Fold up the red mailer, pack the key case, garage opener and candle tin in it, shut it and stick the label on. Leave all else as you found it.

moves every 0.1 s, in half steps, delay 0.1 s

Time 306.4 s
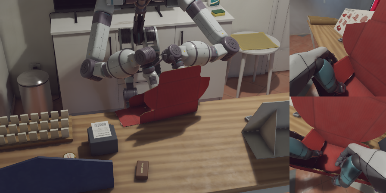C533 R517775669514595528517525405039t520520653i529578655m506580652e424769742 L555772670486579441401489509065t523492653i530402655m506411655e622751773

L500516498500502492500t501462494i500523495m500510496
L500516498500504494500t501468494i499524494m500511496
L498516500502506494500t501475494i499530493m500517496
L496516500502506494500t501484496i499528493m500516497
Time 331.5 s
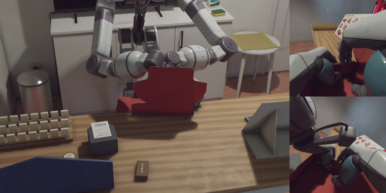C533 R547759657518598494598482498052t522522653i529594654m506594654e436754725 L560774663498580440400500503003t522452651i530429653m506428653e618750768

R500540498i501500501
hold
hold
Ri501499501
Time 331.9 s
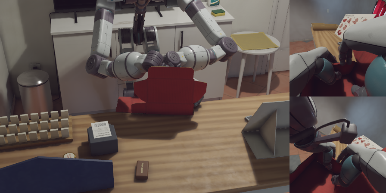C533 R547760657520598494598480498053t522522653i530595654m506594654e435754726 L560774663498580440400500503003t522452652i530429653m506428653e618750768

Lt503478491i499515494m500508497
Ri501498501 Lt503484494i499511496m500505498
Lt502489496i499508497m500504498
Lt502492498i499506498m500503499
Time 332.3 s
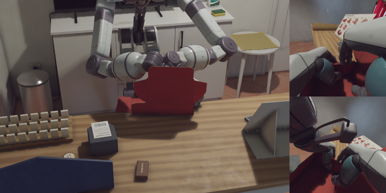C533 R547760657520598495598480498053t522522653i530595654m506594654e435755726 L560774663498580440400500503004t522453652i530429654m506428653e618750768

Ri501498502 Lt502493498i499505498m500504498
Lt502495499i500504499
Lm500503499
Lt501496499
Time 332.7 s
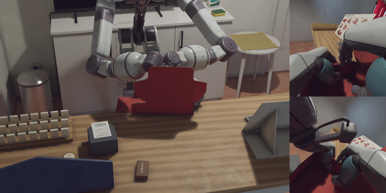C533 R547759657520598495598480497052t522522653i530594655m506594654e435755726 L560774663498580440400500503006t522454652i530428654m506427654e618750768

Lt501497499i500503499m500502499
R504542500 Lt500499499i500501499m500501499
R504544500 Lt500501500i499500500m500500499
R504544500i500498500 Li499500500
R502548500 Lt500501500i500499500m500499500
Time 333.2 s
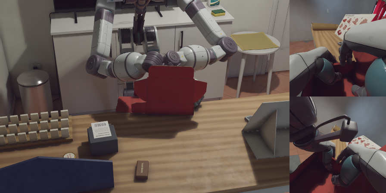C533 R547760657520598494598479497052t522522653i530594655m506594654e435755726 L560774663498580440400500503008t522454652i529426654m506426654e618750768

R502548500 L500502496t500501500
R506528500i500501500 Lt500503500i501499499m500498500
L498496498t500508500i500496499m500495500
R502510502i500502499 L498494500t500508501i500496500
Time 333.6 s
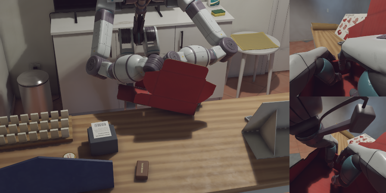C533 R547765657518598494598482497051t522522653i530593655m506593654e435756727 L560774663498581441400500503013t522457652i530422654m506424654e618750768

Rm500502501 L500494498i500497500m500497501
Rm500502501 L500494498i500499500e504492494
Rm500502501
Lt500501500
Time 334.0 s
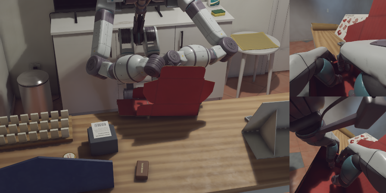C533 R547766657516599494599484497052t522522653i530594654m506593655e435756726 L560773663498581441400500503026t522464653i530415655m505419655e618749768

Rm500501500 Li500504499
L498500500i500505499
Ri500502501
Li500506499
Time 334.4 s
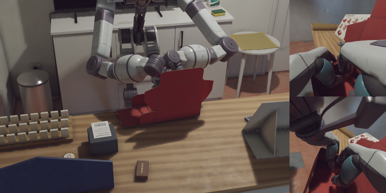C533 R547766657516599494599484497051t522522653i530593654m506594655e435756726 L560773663498581441400500503027t522464653i530414655m505419655e619749767

Rm500502500 Li500506499
Li500507499
hold
Rm500502500 Li501507499
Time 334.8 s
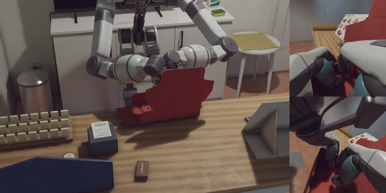C533 R547766657516599494599484498052t522522653i530594655m506594655e435756726 L560773663498581441400500503026t522464653i530416655m505420655e619749767

hold
Li500507499
hold
hold
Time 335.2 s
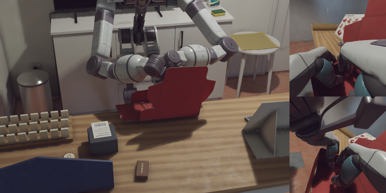C533 R547766657516599494599484498052t522522653i530594655m506595654e435756726 L560773663498581441400500503025t522464653i530419655m505420655e619749767

hold
hold
Ri501502499 Li500504498
hold
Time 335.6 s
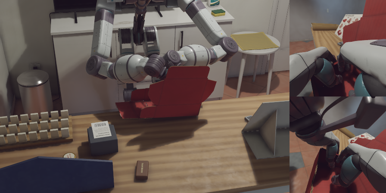C533 R547766657516599494599484498052t522522653i530594655m506595655e435756726 L560773663498581441400500503024t522464653i530420655m505420655e619749767

Li500503499
Ri500502500 Li500503499
Li500503499
Li500503499
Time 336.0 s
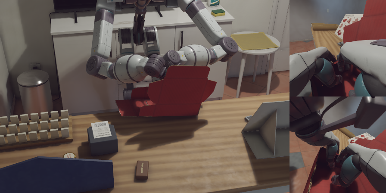C533 R547766657516599494599484498053t522522653i530594654m506595655e435756726 L560773663498581441400500503025t522464653i530419654m505420655e619749767

Ri499502501m501500500
R498496500
R492488500
R488482500i500501500 Li500502500
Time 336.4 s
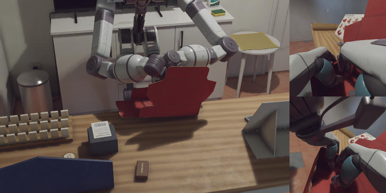C533 R546765657515599494599484498053t522522653i529595655m507594654e435755726 L560773663498581441400500503024t522464653i530419654m505420655e619749767

R488478500m499500500
R492472500i500499500
R496462500 Li500499500
R498456500 Li500498500
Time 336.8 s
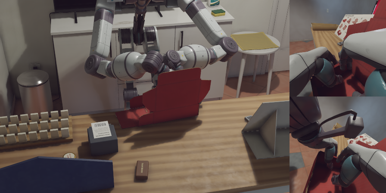C533 R544760657515599494599484498053t522522653i529595655m506595654e434754725 L559773663498580441400500503024t522464653i530421654m505420655e618749767

R500454500
R502468500
R502486500 Li500501501
hold
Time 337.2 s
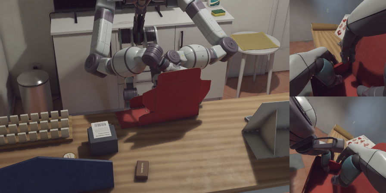C533 R545752657515599494599484498053t522522653i529595655m506595654e434751722 L560773663498580441400500503025t522464653i530419654m505420655e618749767

Li500501500
hold
R486494496t500496500i500503500m500504500 Lt500503500i500496500m500497500
R464484491502502498500t500493500i500507500m500507500 Lt500507500i500493500m500493500
R432474484508506498500t500490500i500510500m500510500 L500486502500502498500t500508500i500493500m500492500
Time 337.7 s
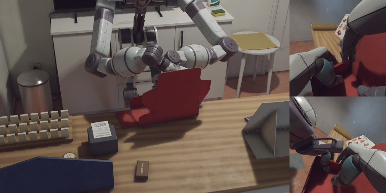C533 R543751656515599494599484497056t521520653i529596655m506597655e432750722 L560773663498580441400500503028t521466653i530417655m505418655e619749767

R403468477512510498500t500489500i500511500m500510500 L500464504502506496500t500505500
R383472469520516495500t500488500i500511500m500511500 L500432506504512492500i500498500e520464487
R371484468530522491500t500489500i500510500m500511500 L500406508506518488500e527448481
R365496468536528489500t500490500i500509500m500509500 L500402510507528482500e538438483
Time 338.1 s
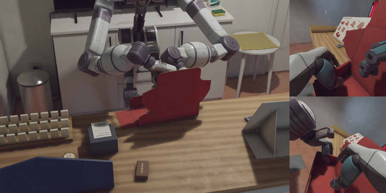C533 R525746652518598501598483489080t521508653i530609655m505609655e423748723 L560766664497581442400503508040t521472653i530412655m505411655e620745766

R363504468540530489500 L494420510511542474500e544434489
R369508464540530489500 L492442510513550470500e548434499
R377516458542530491500 L490460508513552470500e546438507
R392534443544532491500 L488470508513552470500e544444511
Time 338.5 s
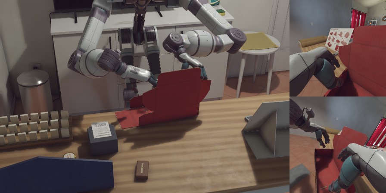C533 R494746645531592526590481460099t521498653i530618655m505617655e406749729 L558747666497587450411520540040t521472653i530412655m505411655e632728764

R410554425546536489500 L488472506513552468500e542444511
R432570418546536489500 L486476506513554470500e540446515
R448572419542534489500 L488480502511556472500e541448521
R472566437534528491500 L488486500511558476500e541452527
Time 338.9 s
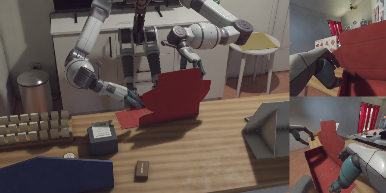C533 R478754633545578543577490437099t521498653i530618655m505617655e406747728 L556743668500591458435532569041t521472653i530412655m505411655e638719766

R499558460522520495500 L488492498511558480500e541456531
R511538480510510500500 L488494494510560484500e539458533
R510518492 L486504492510562486500e535464533
L488508488510562490500e531466531
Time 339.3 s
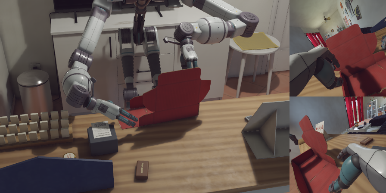C533 R475766623556566549566499425099t521498653i530618655m505617655e411746725 L553741668500594466475533591041t521472653i530412655m505411655e646710771

R502500500 L488510484510562492500e525464523
L486512484510562492500e518464513
L486512484510562492500e510462502
L486514484510562492500e502462490
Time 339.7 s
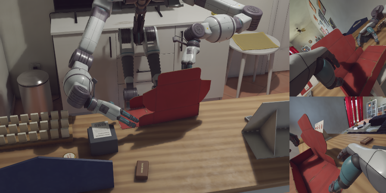C533 R476766623556567549566500425099t521498653i530618655m505617655e411746725 L550743666495597475526525593041t521472653i530412655m505411655e651700774

L485514482510562494500e493460478
L483518480510560492500e485470468
L483524478510558490500
L481542475510558488500
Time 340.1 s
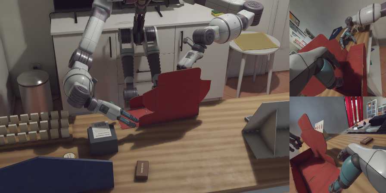C533 R476766623556567549566500425099t521498653i530618655m505617655e411746725 L546747663493599485566516574041t521472653i530412655m505411655e648694768

L481560469508560486500
L483582470506552486500
L487596476504538490500
L492590488502524494500e465538473
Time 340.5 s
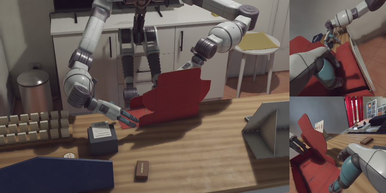C533 R476766623556567549566500425099t521498653i530618655m505617655e411746725 L543761657498600492590505543041t521472653i530412655m505411655e637701757

L498570496
L500546498
L502538502
L500530500
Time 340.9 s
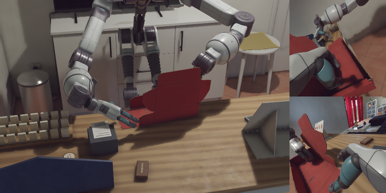C533 R476766623556567549566499425099t521498653i530618655m505617655e411746725 L543775656499600492593503536041t521472653i530412655m505411655e634706756

L500528500
L500532500
L502532500
hold
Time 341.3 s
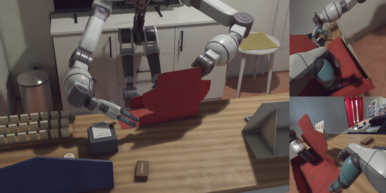C533 R475765624556567548566499425099t521498653i530618655m505617655e411746725 L542776656501600492593502536041t521473653i530412655m505411655e634706755

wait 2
Lt501500501
hold
R502504492
R502506490 Lt502501501
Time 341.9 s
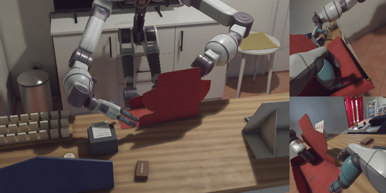C533 R475766623556567548566499425099t521498653i530618655m505617655e412746725 L542776656501600492593502536041t521472653i530412655m505411655e634706755

hold
R500506496502502500500
R500504496
L502532500
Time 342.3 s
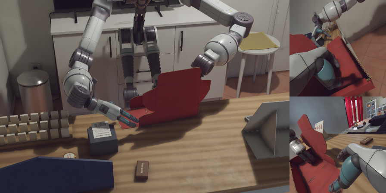C533 R475766623556567548565500424099t521498653i530618655m505617655e412746724 L542776656501600492593501536041t521472653i530412655m505411655e634706755

R498502504500502500500 L502532502500504504500i500499500
R494504516500506500500 L500532506500508504500
R489504526500510500500 L498532508498512504500
R487502530500510500500 L498532510498514504500
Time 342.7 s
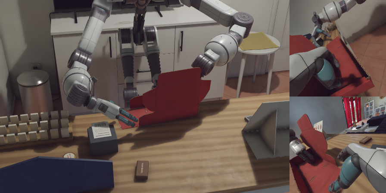C533 R475766626557567547563500423099t521498653i530618655m505617655e409748727 L542776657501600493594501533040t521472653i530411655m505411655e633706755

R485502532502510500500 L498532510500514504500
R487504532502512498500 L498532512502512504500
R491506522 L500532510502510504500t504502501
R494504508 Lt505502501
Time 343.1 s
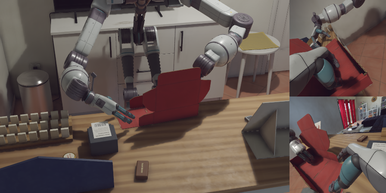C533 R472766633561567541556499417099t521498653i530618655m505617655e401756738 L542776658500600492597502524041t518472653i529411654m505411655e633708755

Lt507502501i501500500
R502504496502500500500
Lt508502501
Lt508502501i500501500
R510504484500494500500 L500526506t509502501e502508506
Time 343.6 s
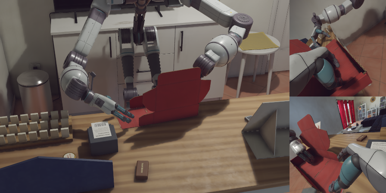C533 R471766633562567542556500417099t521498653i530618655m505617655e400756739 L542776658500600492597501523041t519472653i530411654m505411655e633708754

R519508463500486500500 L500516506
R531506455500482500500 L502508504t510502501
R537508463500484502500 L502498502
R546506483498490502500 L500496504
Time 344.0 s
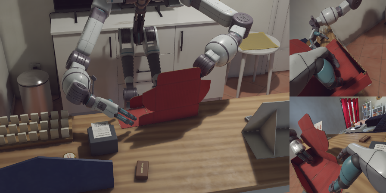C533 R475767628558566547563499422099t521498653i530618655m505617655e407751731 L542775658500600492597501523041t523473653i530412654m505411655e633707755

R552504502 Lt502501500
R543504521500502500500 Lt497500500
R521502529500506500500 L500498500t494499499
R499502532500510500500 Lt494499499
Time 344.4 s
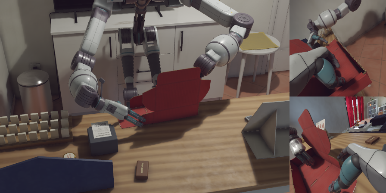C533 R484768627556567549566500425099t521498653i530618655m505617655e413750728 L542775659499600493597503523042t527474654i530412654m505411655e633707755

R487502538500512500500
R485502540500512500500
R485500540500512498500
R489500528502508498500
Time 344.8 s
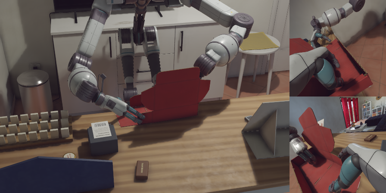C533 R483768635559568544560500420100t521498653i530618655m505617655e406758737 L542775659499600493597503523041t522473653i530412654m505411655e633707755

R494502514
hold
R500502500500500500500
hold
